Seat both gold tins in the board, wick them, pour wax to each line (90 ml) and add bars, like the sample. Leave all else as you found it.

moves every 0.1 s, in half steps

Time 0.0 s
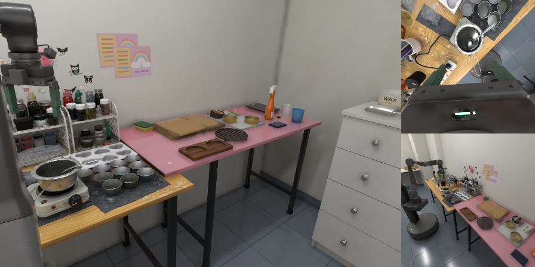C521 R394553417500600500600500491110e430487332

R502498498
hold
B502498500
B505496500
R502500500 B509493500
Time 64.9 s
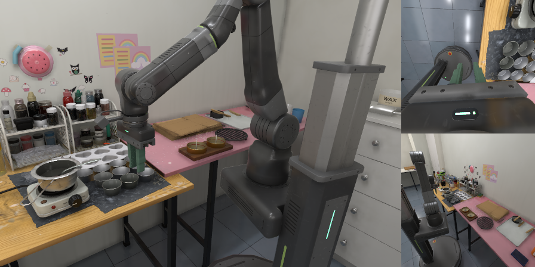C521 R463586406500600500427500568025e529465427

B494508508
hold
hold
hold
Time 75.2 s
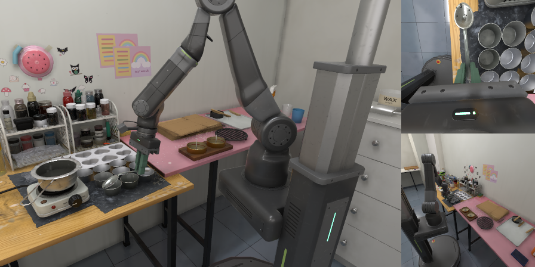C521 R457611442484597484429500571011e512471441

R527592508
R520572508
R511550504
R506530501
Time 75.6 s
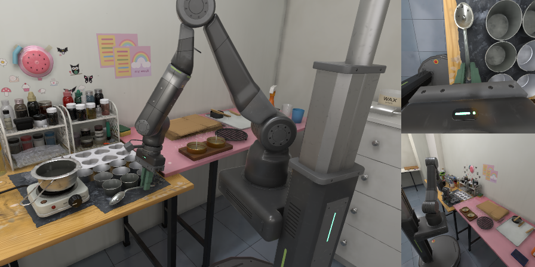C521 R461626443484598484429500571011e499479441

R504518499
R502508500
R502502500498500500500
R500500502
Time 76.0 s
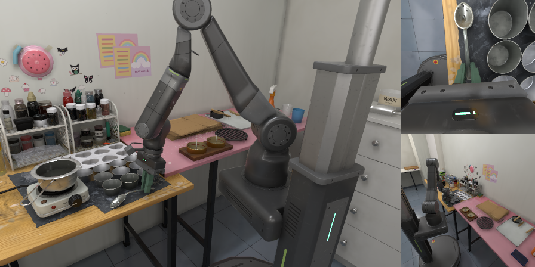C521 R461627443484597484429500571011e497481441

R500500502
hold
hold
R502500500500500500521
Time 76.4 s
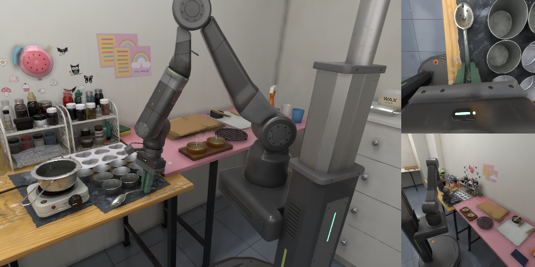C521 R461627443484597484429500571011e496481441

hold
hold
hold
hold
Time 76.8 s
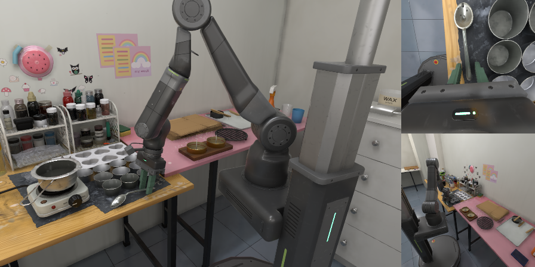C521 R461627443484597484429500571032e496481441

hold
hold
hold
R498474500
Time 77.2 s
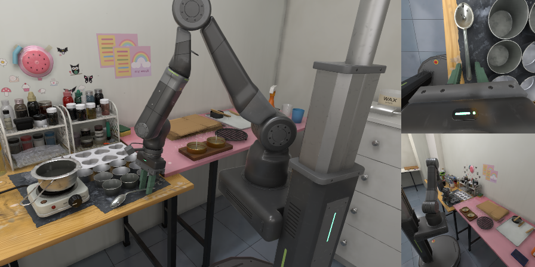C521 R461627443484597484429500571032e496481441

R493448497502498500503
R482428486510494498500
R466424475520486496505
R446434463529478491500
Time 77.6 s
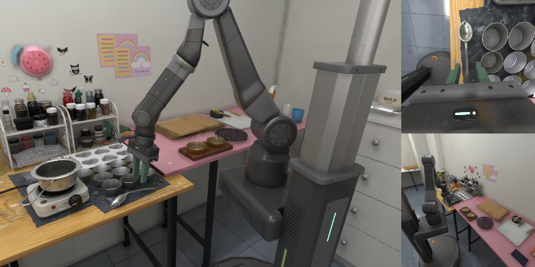C521 R455612440488599492424496565037e507474437

R435448457538472487504
R425456451542468486500
R423460450542468486503
R423460450542468486500
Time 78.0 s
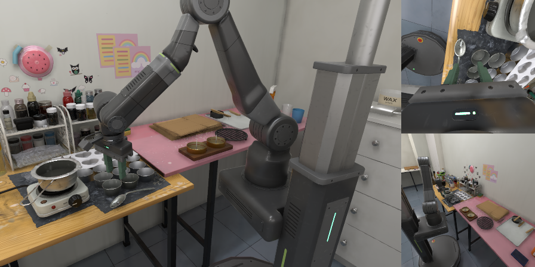C521 R439603429497598521411488543044e505477425

R421458450540468487503
R421458450540468487500
R421458450542468486503
R419456451542468488500
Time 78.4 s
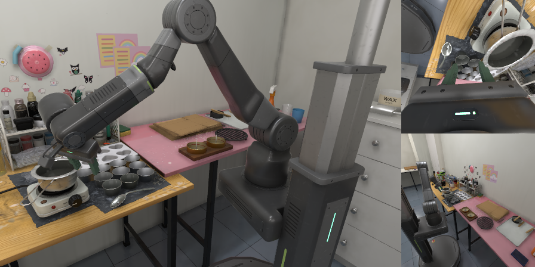C521 R421594418498587549402488517050e496489412

R421456450540468487503
R428460455536470488500
R436466461533474491500
R448472471527480492500
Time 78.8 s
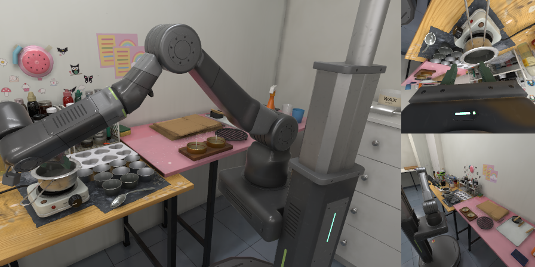C521 R406585408492572569400495495053e489504401

R460480476521484493500
R472486484513488495500
R481490490509492496503
R489492496506494499500
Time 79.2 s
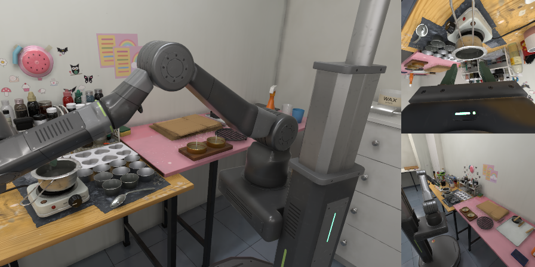C521 R401582404490565575401500487053e485513396

R494498499
hold
R500498502500500500503
R500498502500500500503
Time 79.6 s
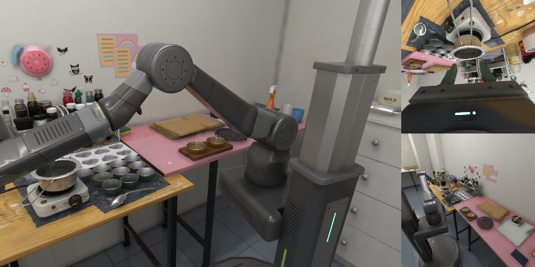C521 R400582404489564576401500486053e485514396

R500500502500500500503
R503500503500500500503
hold
hold
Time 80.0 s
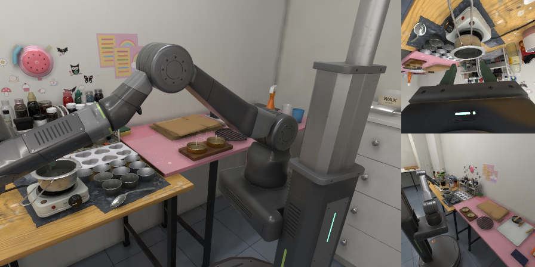C521 R400582404489564576401500486056e485514396

hold
hold
hold
hold
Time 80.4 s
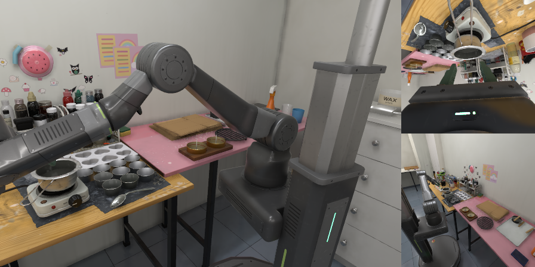C521 R400582404489564576401500486056e485514396

hold
R500516502500500500490
R500536500
R500556500
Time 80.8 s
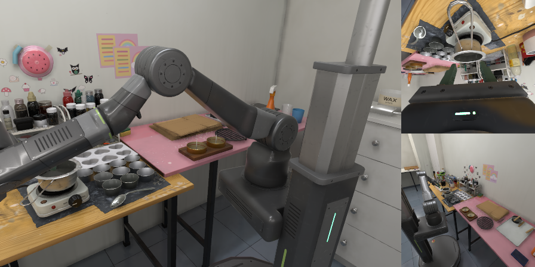C521 R400587404489564576401500486056e484515395

R502566500
R502562502
R502550502
R502532502
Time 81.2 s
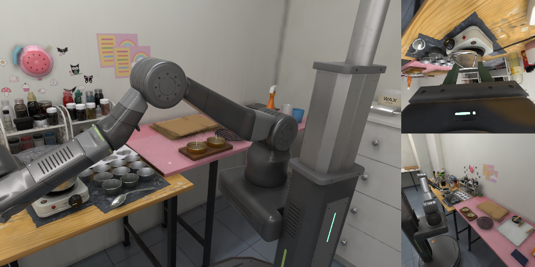C521 R400600403489564576401500486046e482522393

R502520502
R500508502
R500502502
hold
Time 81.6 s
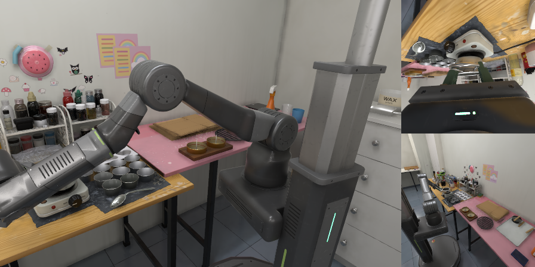C521 R400601403489564576401500486046e481523393

R500500502500500498460
R500498502500500500460
R500498502500500500460
hold
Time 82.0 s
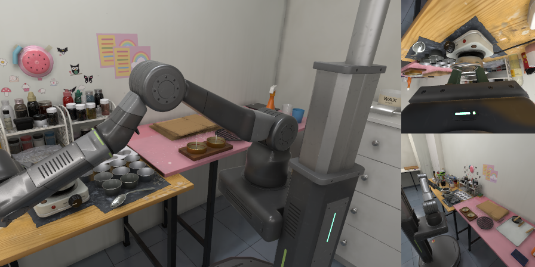C521 R400601403489565576401500486031e481523393

R502500502500500500469
hold
hold
hold
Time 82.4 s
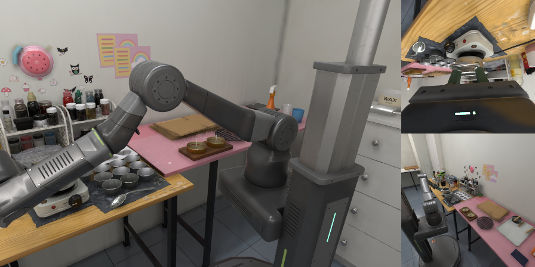C521 R400601403489564576401500486031e481523393

hold
hold
hold
hold
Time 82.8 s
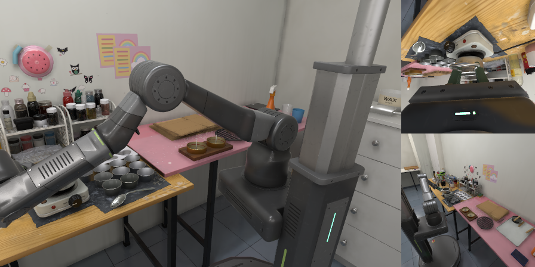C521 R400601403489564576401500486031e481523393

hold
hold
hold
hold
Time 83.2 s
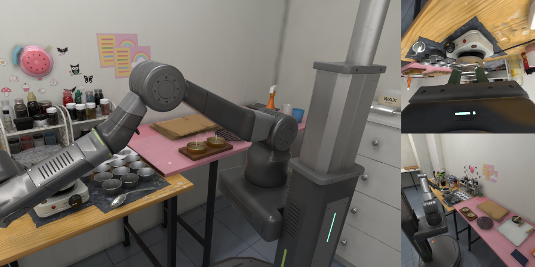C521 R400601403489564576401500486031e481523393

hold
hold
hold
hold
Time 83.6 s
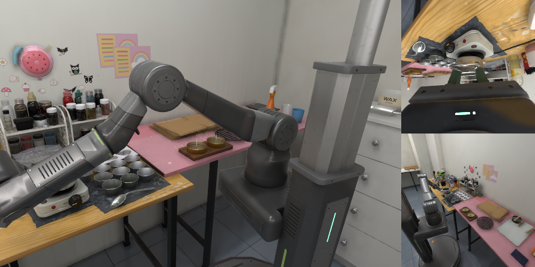C521 R400601403489564576401500486031e481523393

hold
hold
hold
hold
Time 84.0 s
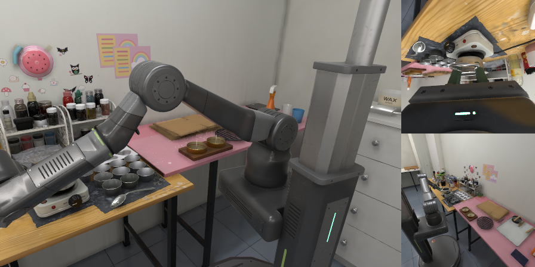C521 R400601403489564576401500486031e481523393

hold
hold
hold
hold
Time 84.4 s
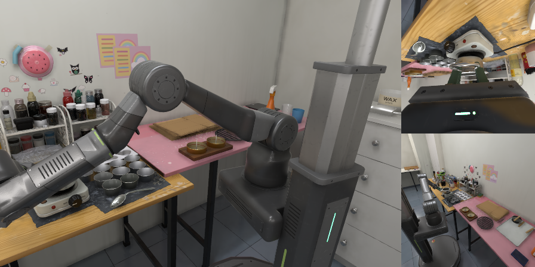C521 R400601403489564576401500486031e481523393

hold
hold
hold
hold
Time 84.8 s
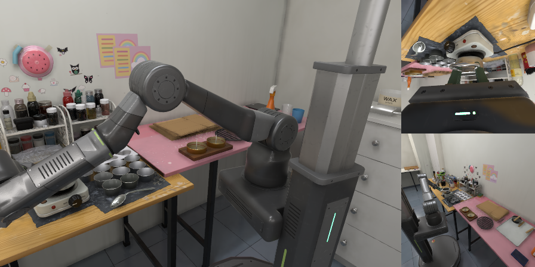C521 R400601403489564576401500486031e481523393

hold
R501492504
R501484504
R503470503
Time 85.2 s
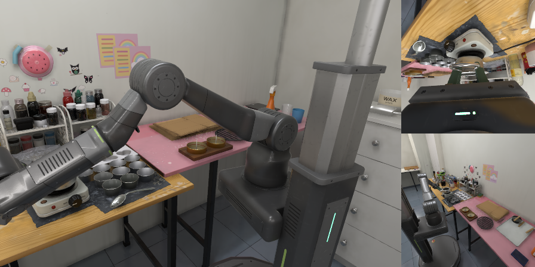C521 R400600403489565575401500486031e481522393

R508462506
R516454515504504501500
R527454527504508501500
R547466545502516500500
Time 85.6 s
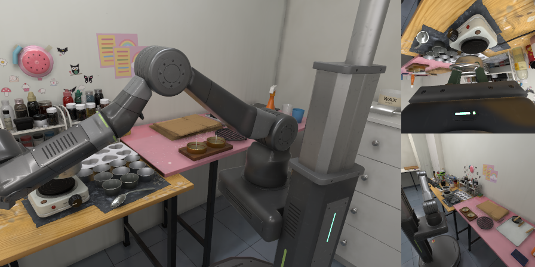C521 R404591407492565576401500490031e484515395

R565482561502522498500
R573496569502526498500
R573502569502526500500
R575504569502526500500
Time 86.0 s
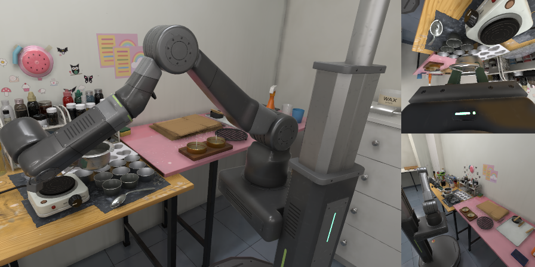C521 R419591421507565576400501509031e487504402

R575504569502524500500
R575504569502524500500
R575506569502526498500
R575504569502526498500
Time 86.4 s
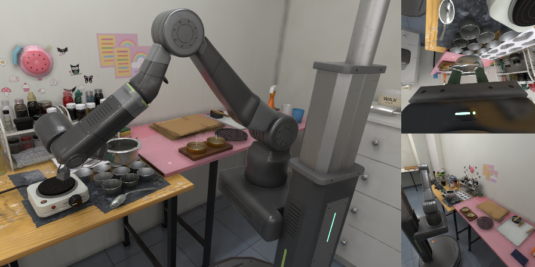C521 R435593436522565573404502527031e490496410

R573504568502524498500
R575504567502524498500
R573504568502526498500
R575504567502526498500
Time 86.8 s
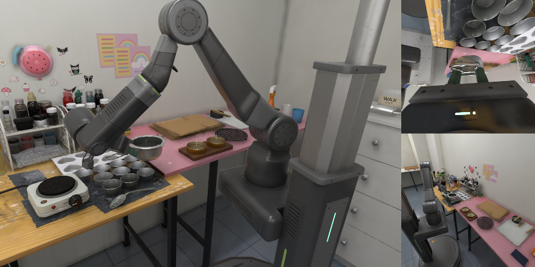C521 R451594450535565567410503544031e493490418

R572506566502524500500
R572504566502524500500
R574504565502524498500
R574504565501524496500
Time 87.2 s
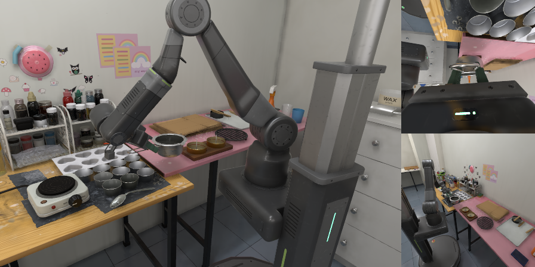C521 R467596464547566559420503560031e495485428

R572504566502524498500
R572504564502526498500
R572504564502526498500
R569504560502522498500
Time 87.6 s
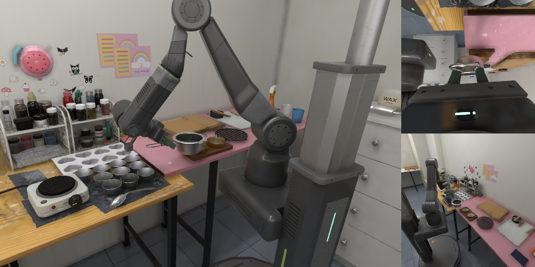C521 R482597478558565549433504574031e496482438

R564502555502520498500
R556500547502518498500
R546502541502516498500
R536502531502512498500
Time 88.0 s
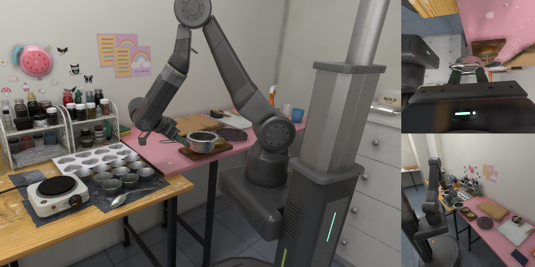C521 R493598488564565541443505582031e498480448

R528500524502508498500
R518498514502506498500
R510498508
R505498503
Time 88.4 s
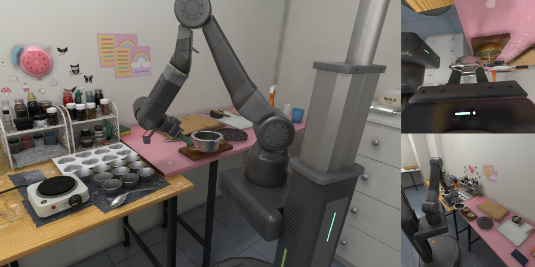C521 R496598491565565538446505584031e498480451

R504498501502500498500
hold
hold
R502496500502500498500
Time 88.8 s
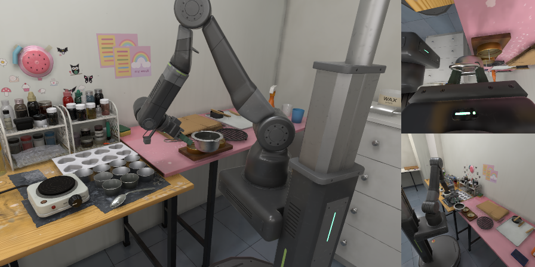C521 R496599491566565538446505584031e498480451

hold
hold
hold
hold
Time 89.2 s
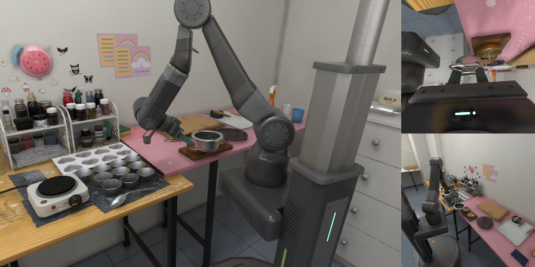C521 R496598491566565539446505584031e498480451

hold
hold
hold
hold
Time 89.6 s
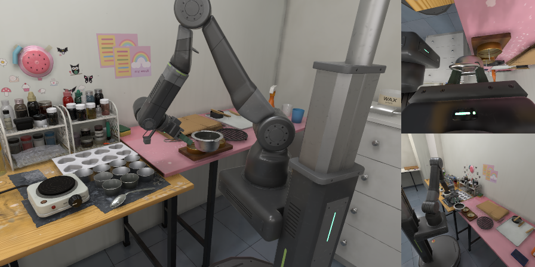C521 R496598491566565539446505584031e498480451

hold
hold
hold
hold
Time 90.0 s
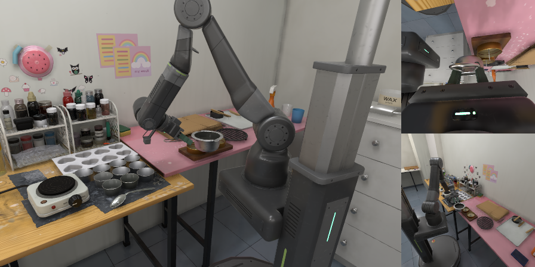C521 R496598491566565539446505584031e498480451

hold
hold
hold
hold
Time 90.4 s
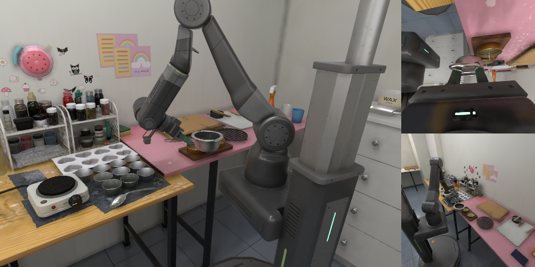C521 R496598491566565539446505584031e498480451

hold
hold
hold
hold
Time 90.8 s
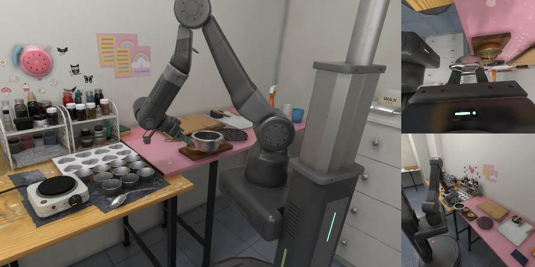C521 R496598491566565539446505584031e498480451

hold
hold
hold
hold
